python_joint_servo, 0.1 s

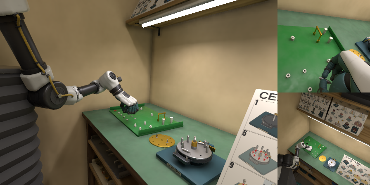R joints 17 0 78 -36 -81 90, 496 -331 47, 19 2 -98, 10 -100 0, 0, tips 18 36 106, 19 54 108, 7 44 67, -10 41 60, -22 41 54. Torso joints 426. Base. Camera -238 -650 323, 92 34 -19, 36 -93 4
arm.servo_j([0.288, -0.001, 1.356, -0.635, -1.418, 1.566])
arm.gripper.move(0.000)
arm.move_thumb(0.018, 0.036, 0.106)
arm.move_index(0.019, 0.054, 0.108)
arm.move_middle(0.007, 0.044, 0.067)
arm.move_ring(-0.010, 0.041, 0.060)
arm.move_little(-0.022, 0.041, 0.054)
torso.move(0.426)
base.move(0.000, 0.000, 0.000)

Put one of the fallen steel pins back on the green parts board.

arm.servo_j([0.312, -0.036, 1.281, -0.661, -1.341, 1.559])
arm.move_thumb(0.019, 0.040, 0.104)
arm.move_index(0.020, 0.050, 0.105)
arm.move_middle(0.007, 0.044, 0.066)
arm.move_ring(-0.010, 0.042, 0.059)
arm.move_little(-0.021, 0.041, 0.054)
